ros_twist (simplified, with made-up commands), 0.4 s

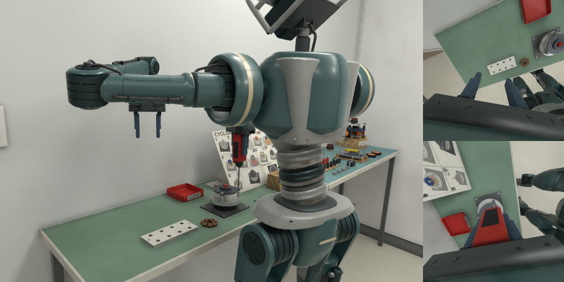R 354 -38 231, -1 0 -100, -97 -23 1, 42. L 340 331 325, 0 0 -100, -34 -94 0, 52. Base. Camera -599 629 503, 85 -48 -20, -49 -87 2

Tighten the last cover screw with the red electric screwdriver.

right_twist: {linear: {x: 0.000, y: 0.001, z: 0.006}, angular: {x: 0.00, y: 0.00, z: 0.00}}
right_gripper: {position: 0.032}
left_twist: {linear: {x: 0.000, y: 0.000, z: 0.000}, angular: {x: 0.00, y: 0.00, z: 0.00}}
left_gripper: {position: 0.052}
cmd_vel: {linear: {x: 0.000, y: 0.000}, angular: {z: 0.000}}
